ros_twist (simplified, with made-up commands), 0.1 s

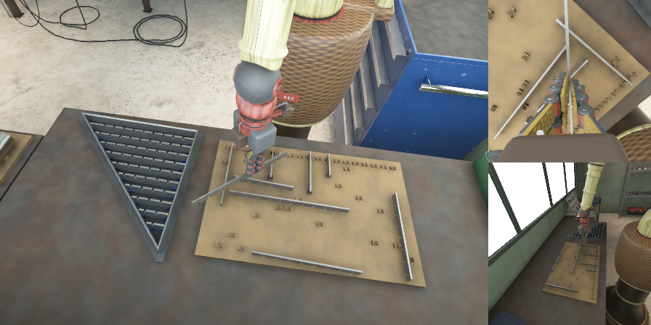R 452 -47 93, 0 2 -100, -67 -74 -2, 3. Camera 856 15 714, -55 -11 -83, -26 97 4

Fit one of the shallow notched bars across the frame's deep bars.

twist: {linear: {x: 0.000, y: -0.287, z: -0.001}, angular: {x: 0.04, y: -0.10, z: 1.09}}
gripper: {position: 0.000}
